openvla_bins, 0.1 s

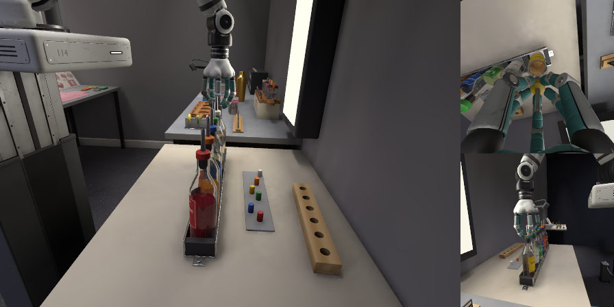R -40 -173 850, -4 92 39, 96 -8 28, 25, tips 0 -21 147, 21 -7 148, 12 17 148, -11 16 147, -19 -6 148. Base. Camera 401, 4 -92 -39

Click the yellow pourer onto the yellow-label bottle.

128 124 126 128 128 128 40 128 127 128 129 128 128 129 128 128 127 128 128 128 128 128 128 128 128
